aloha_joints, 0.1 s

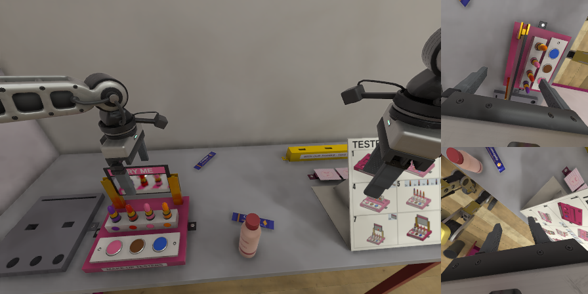R joints 88 77 -66 126 -77 108 -1, 320 -310 252, 0 0 -100, 79 -62 0, 56. L joints 105 35 -109 92 -78 79 140, 483 161 163, 0 -1 -100, -100 5 0, 110. Torso joints 406. Base. Camera 126 -10 494, 79 -9 -60, -12 -99 0
[1.830, 0.616, -1.900, 1.598, -1.355, 1.382, 2.447, 1.00, 1.544, 1.349, -1.149, 2.200, -1.335, 1.892, -0.018, 0.51, 0.406, 0.000, 0.000, 0.000]

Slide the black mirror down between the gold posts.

[1.845, 0.615, -1.889, 1.592, -1.342, 1.403, 2.442, 1.00, 1.544, 1.350, -1.149, 2.200, -1.335, 1.892, -0.018, 0.51, 0.406, 0.000, 0.000, 0.000]
